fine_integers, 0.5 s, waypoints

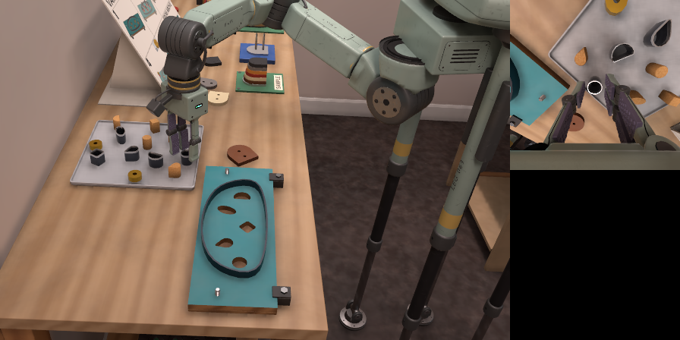R 690 16 42, 0 0 -100, 60 -80 -1, 33. Base. Camera 740 936 687, -17 -78 -60, -98 17 6
68967,1572,4216,-29776,-9850,25,3349,0,0,0

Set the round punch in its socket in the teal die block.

68967,1586,3726,-29765,-9863,0,1850,-59,-21,0
